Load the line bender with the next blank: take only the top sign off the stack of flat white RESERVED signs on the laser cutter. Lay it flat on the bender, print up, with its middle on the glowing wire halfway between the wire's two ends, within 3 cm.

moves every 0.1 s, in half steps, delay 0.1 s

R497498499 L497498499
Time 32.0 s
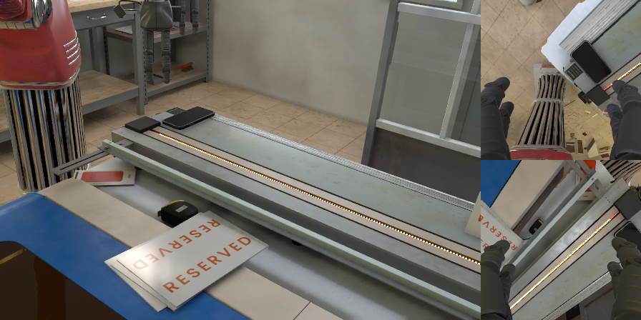C528 R462586524500600500486500599126t518426647i518574647m482574647r482426647e386530494 L469585624500600500514500401126t518574647i518426647m482426647r482574647e434538697

Rt500498499i500503499m500503499r500497499
Rt500490495i500510495m500510495r500490495
Rt500481488i500520489m500520489r500480489
Rt500476482i500524484m500524484r500476484
Ri500519486m500519486r500481486 L500496500
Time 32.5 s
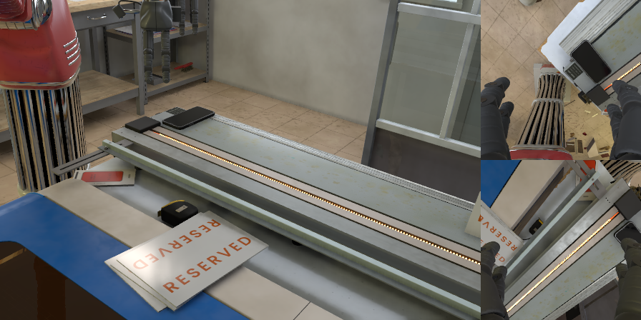C528 R462586524500600500486500599126t518407635i518591637m482591637r482409637e386530494 L469585624500600500514500401126t518574647i518426647m482426647r482574647e434538697

hold
hold
hold
R500498500
R502502492501502497500
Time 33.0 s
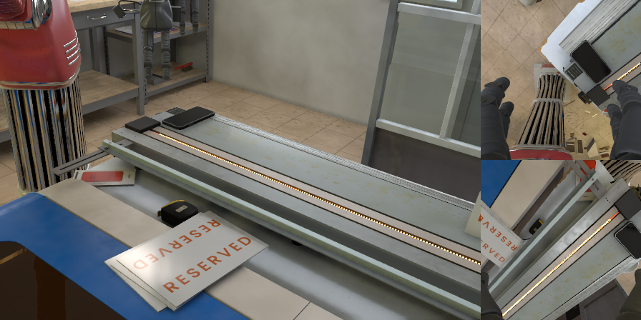C528 R462586524500600500486500599126t518399627i518601630m482601630r482399630e386530494 L469585624500600500514500401126t518574647i518426647m482426647r482574647e434538697

R504510481501504494500
R507524464500506490500
R512534448500510486500 L497498499
R516542435501512480500e469560473
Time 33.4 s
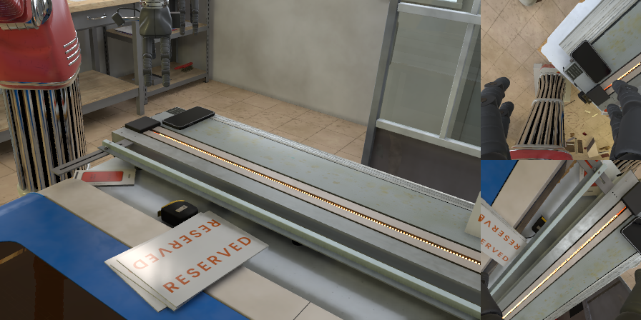C528 R464591517506600500491500600126t518399627i518601630m482601630r482399630e383537490 L469585624500600500514500401126t518574647i518426647m482426647r482574647e434538697

R518548431501514477500e460536481
R521552425501516477500e459514490
R522554419501518477500
R526558414502518474500
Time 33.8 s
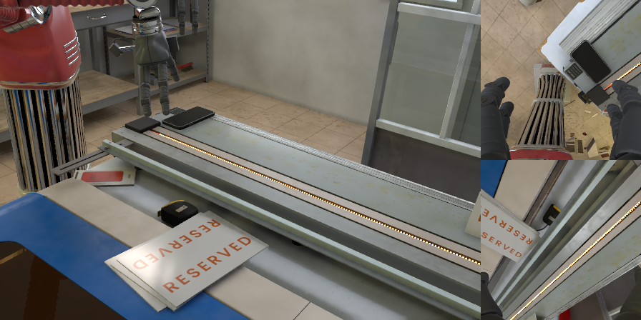C528 R469602502522598501502499600126t518399627i518601630m482601630r482399630e375543488 L469585624500600500514500401126t518574647i518426647m482426647r482574647e434538697

R527560413501518477500
R528560415501520480500
R530560416501520480500
R532560417500520483500
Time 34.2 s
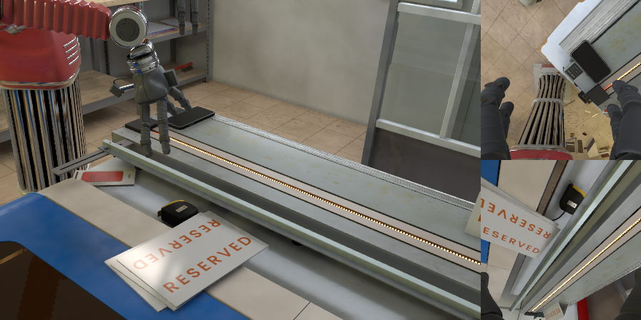C528 R476614485537593498515496599126t518399627i518601630m482601630r482399630e373545487 L469585624500600500514500401126t518574647i518426647m482426647r482574647e434538697

R534560416500520486500
R536560419499522491500
R536560419497522495500
R541560418496522498500
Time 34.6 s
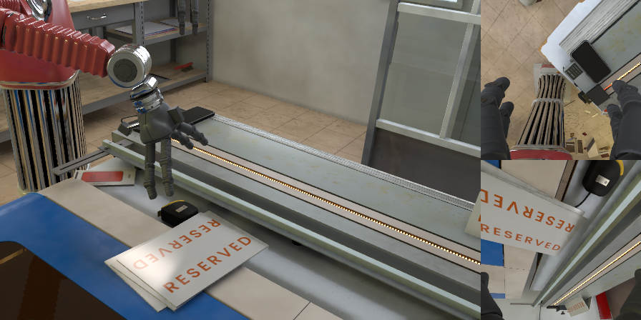C528 R484627467542590492529495596126t518399627i518601630m482601630r482399630e380556485 L469585624500600500514500401126t518574647i518426647m482426647r482574647e434538697

R542558420496522501500
R538554425495522503500
R533546436496520505500
R526532453496516505500
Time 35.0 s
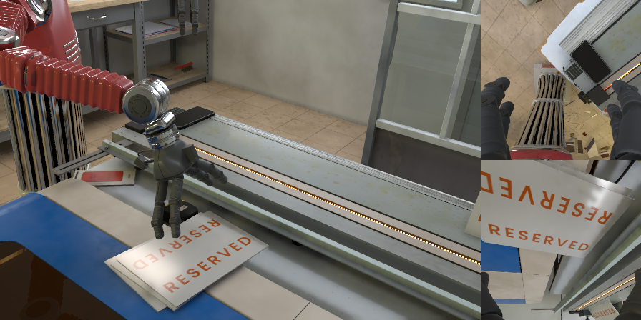C528 R492638452539591484542498591126t518399627i518601630m482601630r482399630e391577488 L469585624500600500514500401126t518574647i518426647m482426647r482574647e434538697

R517520471496510505500
R509508484497506502500
R503500493
hold
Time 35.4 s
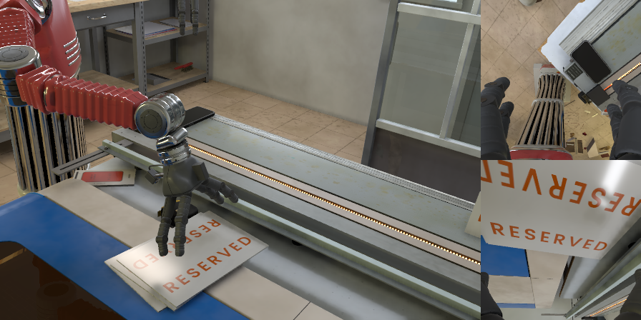C528 R494642447536591481546500589126t518399627i518601630m482601630r482399630e397583490 L469585624500600500514500401126t518574647i518426647m482426647r482574647e434538697

hold
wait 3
R497494499
hold
hold
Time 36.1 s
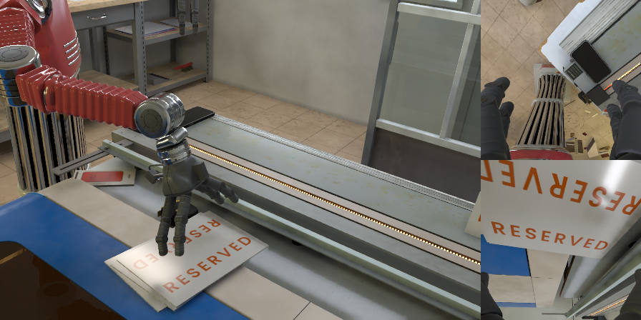C528 R494641447536591481546500589126t518399627i518601630m482601630r482399630e397582490 L469585624500600500514500401126t518574647i518426647m482426647r482574647e434538697

R498498501
hold
R498500501
R499510498
R499524498
R499544498
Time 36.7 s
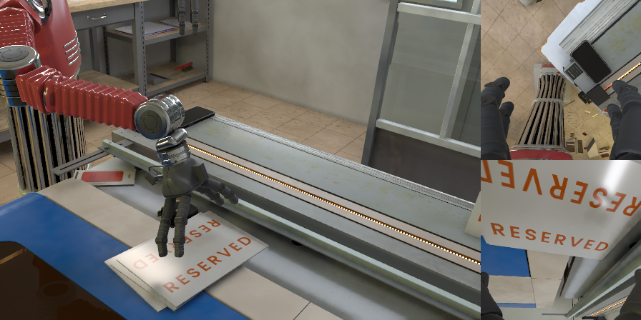C528 R494644447536591481546500589126t518399627i518601630m482601630r482399630e397583491 L469585624500600500514500401126t518574647i518426647m482426647r482574647e434538697

R498558497
R496558498
R497548499
R496528501
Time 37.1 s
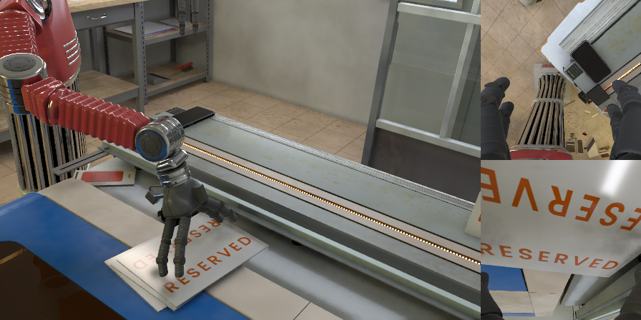C528 R494655447536591481546500589126t518399627i518601630m482601630r482399630e399588492 L469585624500600500514500401126t518574647i518426647m482426647r482574647e434538697

R497516502
hold
R497504502i500501499
R491504504498498501500
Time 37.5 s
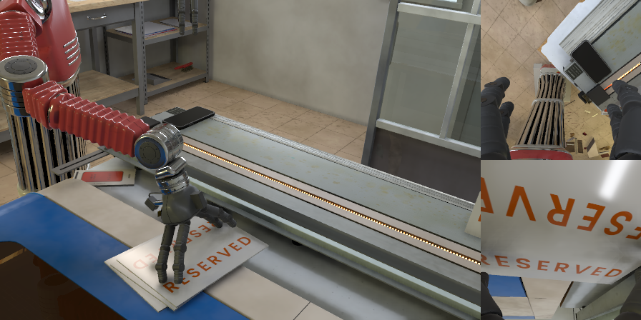C528 R493657447537591481547499588126t518399627i518601629m482601630r482399630e399589492 L469585624500600500514500401126t518574647i518426647m482426647r482574647e434538697

R481504508498492501500i500502499
R465504510499482503500
R455502509499474503500
R450502508501466502500t501501500
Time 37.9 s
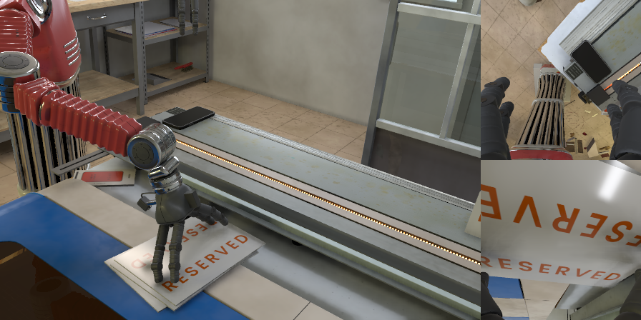C528 R488657449537592485537500593126t518399627i518606626m482601630r482399630e392584489 L469585624500600500514500401126t518574647i518426647m482426647r482574647e434538697

R450500508501462502500i500497502
R451500510501460502500i500496503
R452502511501458502500i500496503
R454502515501458502500i500497502
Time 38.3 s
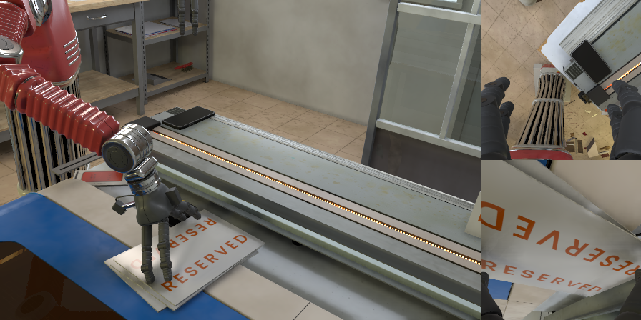C528 R479657451539592495511500599126t518400627i518602629m482601630r482399630e386573486 L469585624500600500514500401126t518574647i518426647m482426647r482574647e434538697

R458500517501458502500i500499500
R462500519501460502500t501499500i500501499
R466500521501460502500
R470500523501460502500
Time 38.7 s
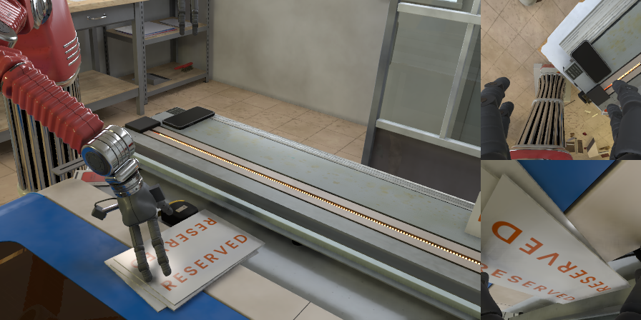C528 R471658455538592506482501598126t519398627i518600630m482601630r482399630e385564486 L469585624500600500514500401126t518574647i518426647m482426647r482574647e434538697

R474498525502460503500
R477498526502460503500
R479498529501460502500
R483500531501460502500
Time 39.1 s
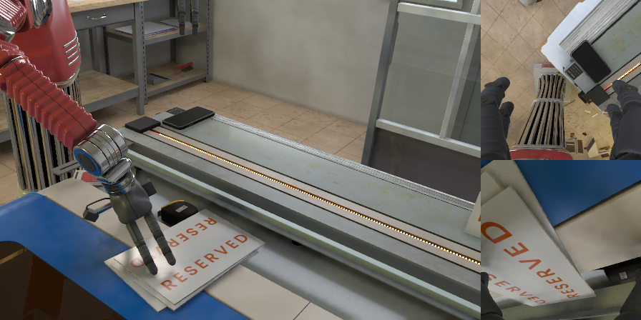C528 R466658460533593516455501589126t519398627i518601630m482601630r482399630e384562485 L469585624500600500514500401126t518574647i518426647m482426647r482574647e434538697

R487500531501460502500t500501501
R493500532501460502500t500502501
R496498532501460502500
R500498534501460502500
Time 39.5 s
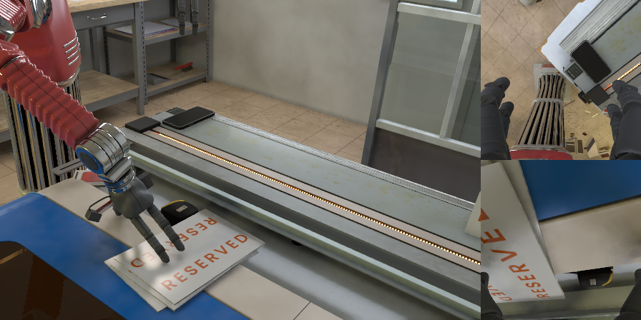C528 R464658467527593524432501573126t519399627i518601630m482601630r482399630e384563485 L469585624500600500514500401126t518574647i518426647m482426647r482574647e434538697

R502500535501460502500
R508500536499460503500
R511500536499460503500
R515500536499462503500
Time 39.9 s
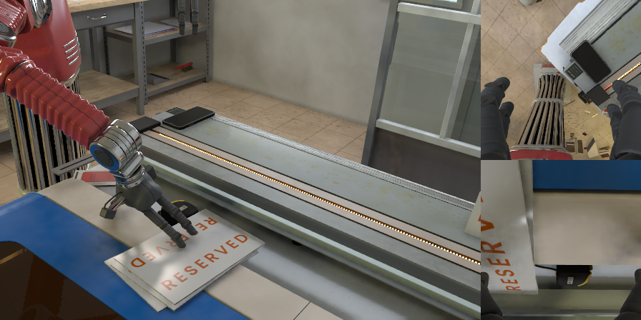C528 R465658475519594529414501551126t519399627i518601630m482601630r482399630e385568486 L469585624500600500514500401126t518574647i518426647m482426647r482574647e434538697

R516500533501466502500
R513500525501474502500t499501500
R507500517501482502500
R503500508
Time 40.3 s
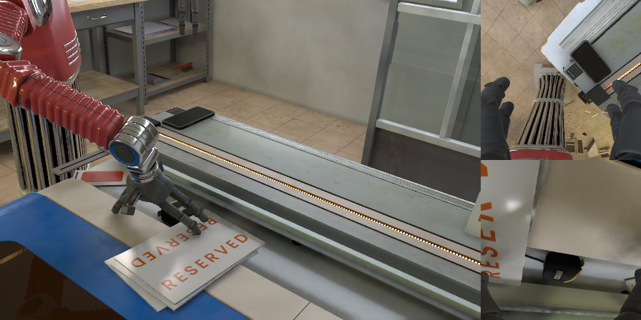C528 R468658480512594532406501534126t518400627i518601630m482601630r482399630e387575486 L469585624500600500514500401126t518574647i518426647m482426647r482574647e434538697

hold
R498500501t500499500
hold
R498498501
R498490501
R499482498
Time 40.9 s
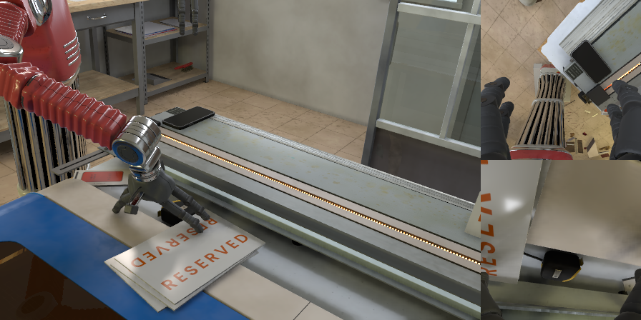C528 R468657480512594532406501533126t518399627i518601630m482601630r482399630e387576486 L469585624500600500514500401126t518574647i518426647m482426647r482574647e434538697

R502472496501506502500
R506468491500514500500
R510476483500524500500
R516486477501532497500
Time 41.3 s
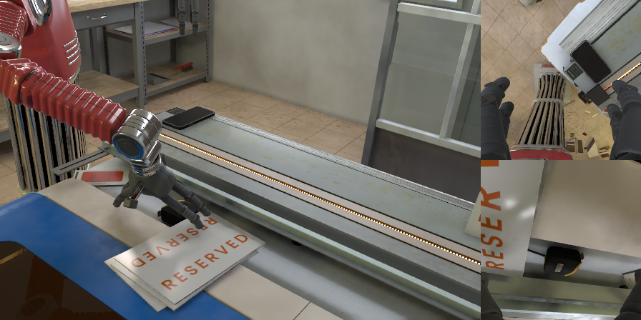C528 R469653479513594531408500539126t518399627i518601630m482601630r482399630e387573486 L469585624500600500514500401126t518574647i518426647m482426647r482574647e434538697

R519496475501538497500
R519498472501538497500
R519498472502540499500
R521496474502540499500
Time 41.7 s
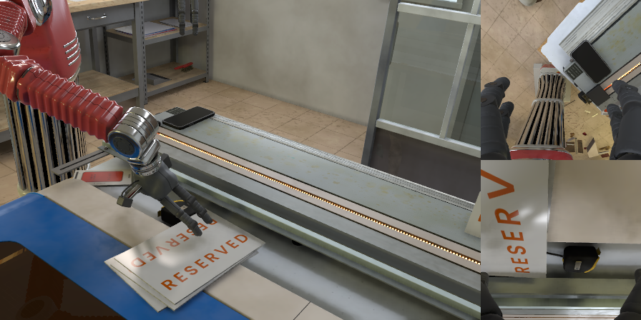C528 R473652474522593527421501561126t518399627i518601630m482601630r482399630e387573486 L469585624500600500514500401126t518574647i518426647m482426647r482574647e434538697

R522498472501540497500
R522498472501540497500
R521496474499540498500
R521496474499540498500
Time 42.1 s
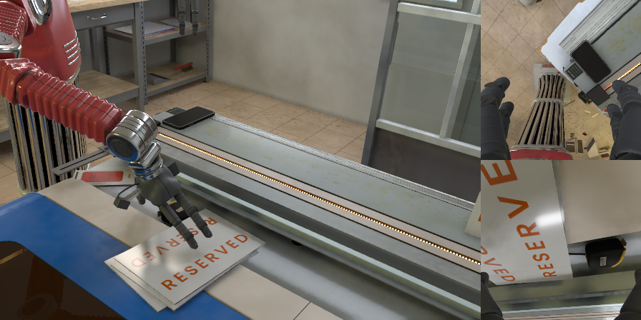C528 R478652468530593521441501581126t518399627i518601630m482601630r482399630e388575486 L469585624500600500514500401126t518574647i518426647m482426647r482574647e434538697

R521498474501540497500
R522498472501540497500
R522498472501540497500
R522496472501540497500
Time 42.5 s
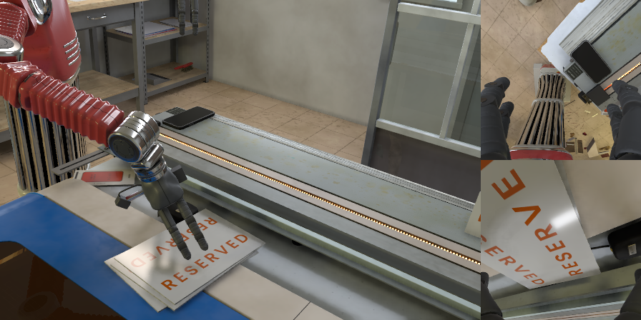C528 R483652462536593512467501594126t518399627i518601630m482601630r482399630e389577487 L469585624500600500514500401126t518574647i518426647m482426647r482574647e434538697

R521498474501540497500
R522496475499540498500
R521498474499540498500
R521498474501540497500
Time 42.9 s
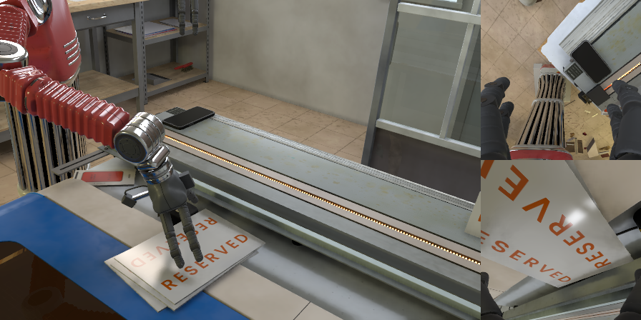C528 R488652456539592501494501600126t518399627i518601630m482601630r482399630e391581488 L469585624500600500514500401126t518574647i518426647m482426647r482574647e434538697

R521498474501542497500
R523498474502542499500
R523498474500540500500
R520498476499538498500
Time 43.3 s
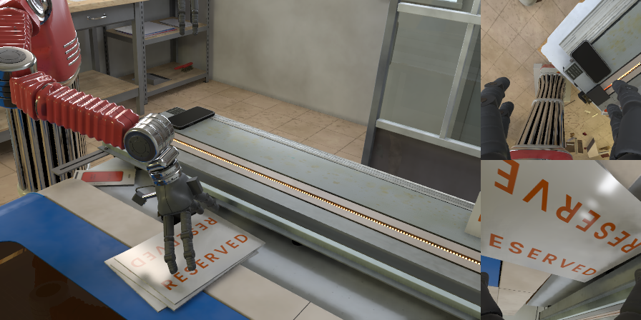C528 R492652451539592491524500597126t518399627i518601630m482601630r482399630e397586491 L469585624500600500514500401126t518574647i518426647m482426647r482574647e434538697

R512504482499532498500
R502510492501526497500
R488518504499514498500
R476522514499506498500
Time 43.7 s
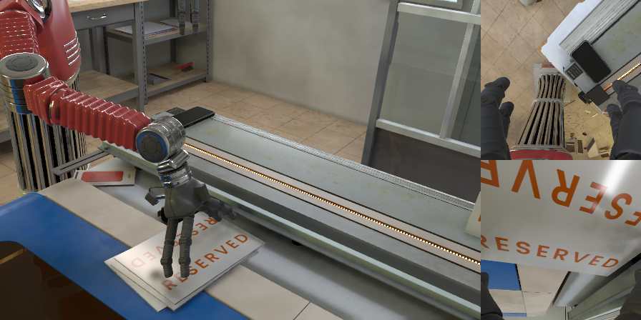C528 R495654448537591483544500590126t518399627i518601630m482601630r482399630e398587492 L469585624500600500514500401126t518574647i518426647m482426647r482574647e434538697

R469520522
R468512524
R474508518
R482506513i500501499
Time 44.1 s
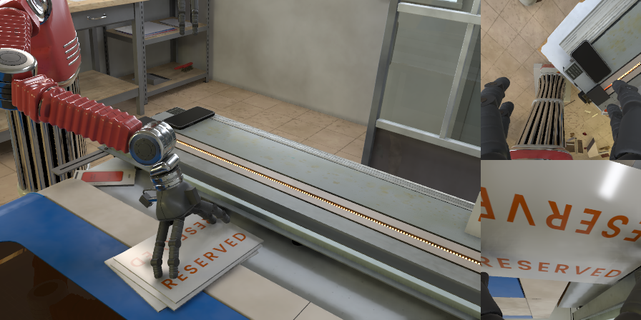C528 R489657452537591482545499589126t518399627i518602629m482601630r482399630e391582488 L469585624500600500514500401126t518574647i518426647m482426647r482574647e434538697

R490506507t501500500i500501499
hold
hold
R496506501499498503500
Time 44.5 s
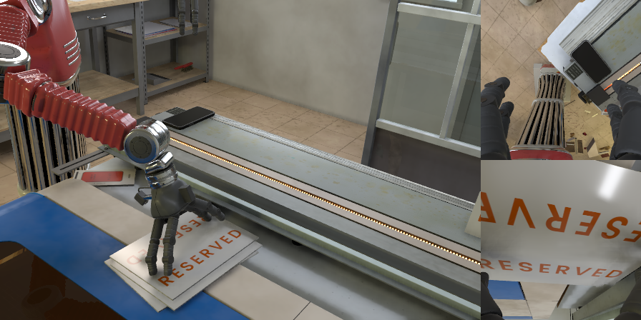C528 R488657453537591482545499589126t518399627i518602629m482601630r482399630e391581488 L469585624500600500514500401126t518574647i518426647m482426647r482574647e434538697

R490506500499494503500i500502499
R483506500498488501500t501500500
R468506500498476501500
R456504499501466502500i500498502
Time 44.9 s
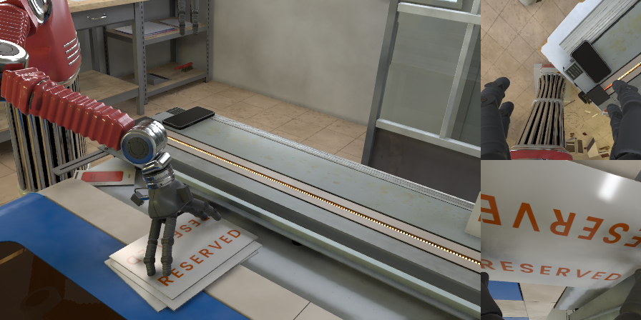C528 R485657453538591484538500593126t518399627i518606626m482601630r482399630e389577487 L469585624500600500514500401126t518574647i518426647m482426647r482574647e434538697

R451502500501460502500i500496503
R452502501501460502500t502500500i500495504
R455504505501458502500i500495503
R454504507501458502500i500496503
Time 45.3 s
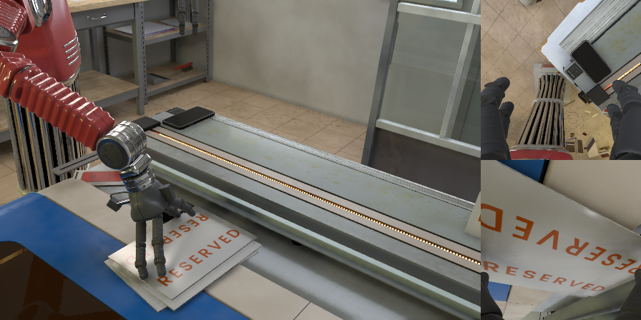C528 R476657454539592496511500599126t519399627i518603628m482601630r482399630e385567485 L469585624500600500514500401126t518574647i518426647m482426647r482574647e434538697

R458504510501458502500i500497502
R463502513501458502500t500501500i500502499
R468502517501458502500i500502498
R470500521503458501500
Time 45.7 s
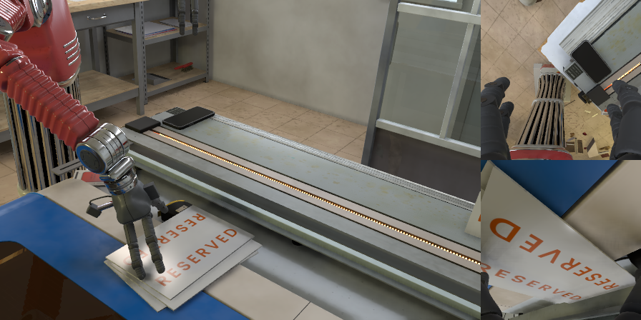C528 R468658456538592505483502598126t519399627i518601629m482601630r482399630e383561485 L469585624500600500514500401126t518574647i518426647m482426647r482574647e434538697

R475502524504456502500i500501499
R481502525504458502500
R485502527502458503500
R488502528502458503500
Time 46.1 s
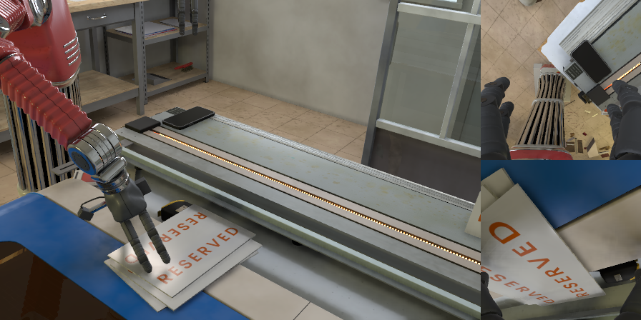C528 R464658461533593515456501590126t519400627i518601629m482601630r482399630e382560485 L469585624500600500514500401126t518574647i518426647m482426647r482574647e434538697

R492502530504456502500
R497502531504456502500t500499500
R501502533503456501500
R507502534501456502500t499500500
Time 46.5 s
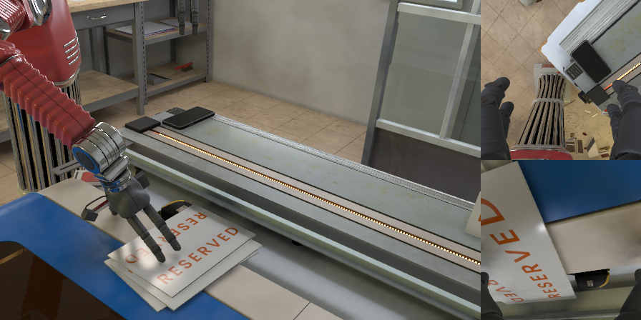C528 R462658467527593524432501573126t519398627i518601629m482601630r482399630e382562485 L469585624500600500514500401126t518574647i518426647m482426647r482574647e434538697

R511500536502458503500
R516500537502458503500
R518500536501458502500
R518502534501462502500
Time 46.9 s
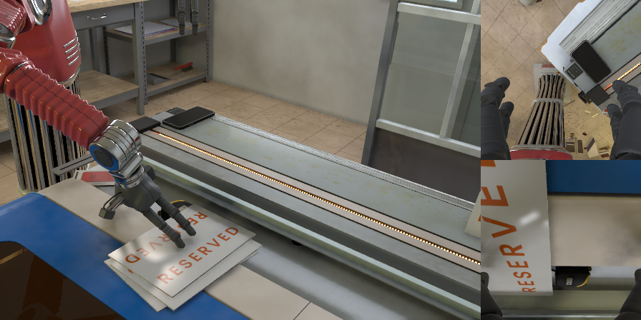C528 R465658474518594529414501551126t518399627i518601629m482601630r482399630e385569486 L469585624500600500514500401126t518574647i518426647m482426647r482574647e434538697

R517502527501470502500
R512500521501480502500
R506500513501488502500
hold
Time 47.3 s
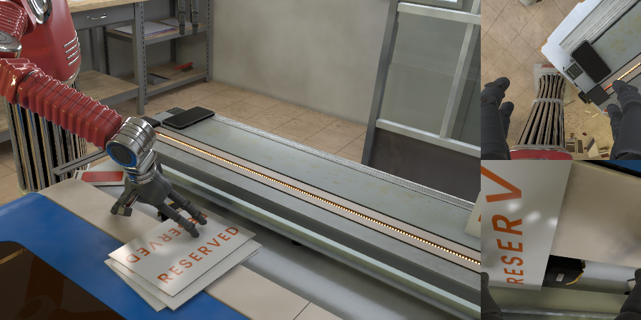C528 R468658478514594531407501538126t518399627i518601629m482601630r482399630e387574486 L469585624500600500514500401126t518574647i518426647m482426647r482574647e434538697

hold
Rt501500500
R500500500
R500492500
R502484499
R509474489498504504500
